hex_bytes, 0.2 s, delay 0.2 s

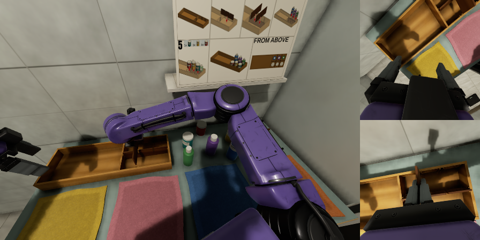R -203 455 372, -9 87 49, 98 0 17, 9. L -435 343 201, 17 97 20, 77 0 -64, 94. Base. Head -25 42. Camera 1356, 0 67 74, 100 0 0

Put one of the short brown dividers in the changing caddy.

7DF80083C800800800F45800800800800800800000800800800800800
